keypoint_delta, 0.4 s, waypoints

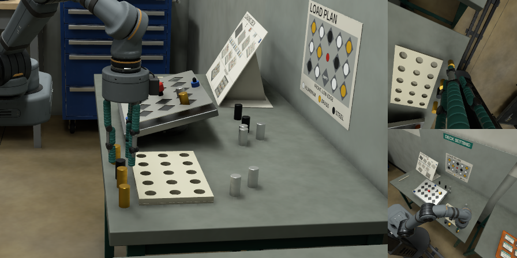R -130 541 1334, -1 100 1, -29 1 -96, 38. Base. Camera 1483, 2 33 94, 100 -5 0

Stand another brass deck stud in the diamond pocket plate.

R502579500501500496501498496
